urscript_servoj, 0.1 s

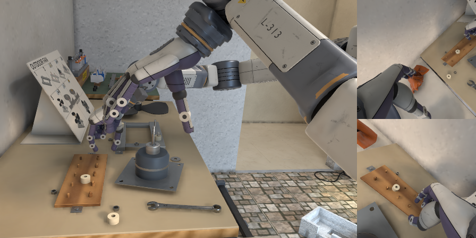R joints 71 28 -71 72 54 -61 29, 717 -139 71, 0 0 -100, 97 25 0, 20, tips 15 22 124, 15 71 125, 7 44 74, -10 41 66, -21 40 59. L joints 79 44 -56 111 58 -98 54, 567 186 258, 0 0 -100, -100 0 0, 96, tips 15 12 123, 21 -106 124, 4 -106 125, -13 -107 122, -28 -104 102. Torso joints 663. Base. Camera 534 639 414, -2 -95 -31, -100 0 6
servoj([1.2456, 0.4973, -1.2404, 1.2545, 0.9488, -1.0651, 0.5136]) # right
rq_move(201) # right
set_thumb([0.015, 0.022, 0.124]) # right
set_index([0.015, 0.071, 0.125]) # right
set_middle([0.007, 0.044, 0.074]) # right
set_ring([-0.010, 0.041, 0.066]) # right
set_little([-0.021, 0.040, 0.059]) # right
servoj([1.3735, 0.7672, -0.9701, 1.9329, 1.0168, -1.7139, 0.9433]) # left
rq_move(0) # left
set_thumb([0.015, 0.012, 0.123]) # left
set_index([0.021, -0.106, 0.124]) # left
set_middle([0.004, -0.106, 0.125]) # left
set_ring([-0.013, -0.107, 0.122]) # left
set_little([-0.028, -0.104, 0.102]) # left
set_torso([0.663])
set_base([0.000, 0.000, 0.0000])

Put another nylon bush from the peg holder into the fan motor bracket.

servoj([1.2545, 0.3801, -1.2492, 1.1455, 0.9132, -1.0544, 0.5288]) # right
set_middle([0.006, 0.044, 0.074]) # right
set_ring([-0.010, 0.041, 0.065]) # right
set_base([0.000, 0.000, 0.0002])
